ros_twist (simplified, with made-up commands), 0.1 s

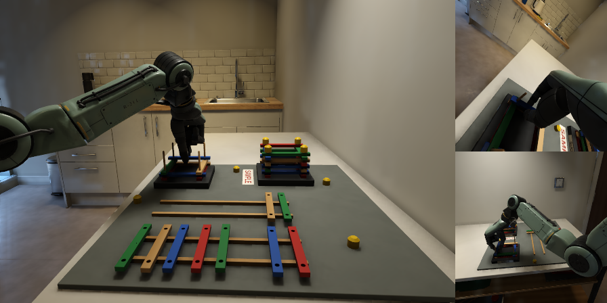R 505 409 64, 1 0 -100, 15 99 0, 1, tips 19 43 148, 21 71 149, 8 54 76, -14 51 67. Base. Camera 605 -366 284, 2 96 -26, 100 -3 -2

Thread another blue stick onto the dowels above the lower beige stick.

twist: {linear: {x: 0.000, y: 0.000, z: 0.000}, angular: {x: 0.00, y: 0.00, z: 0.00}}
gripper: {position: 0.000}
thumb: {thumb_x: -0.005, thumb_y: -0.045, thumb_z: 0.010}
index: {index_x: -0.005, index_y: 0.046, index_z: 0.011}
middle: {middle_x: 0.000, middle_y: 0.000, middle_z: 0.000}
ring: {ring_x: 0.000, ring_y: 0.000, ring_z: 0.000}
cmd_vel: {linear: {x: 0.000, y: 0.000}, angular: {z: 0.00}}
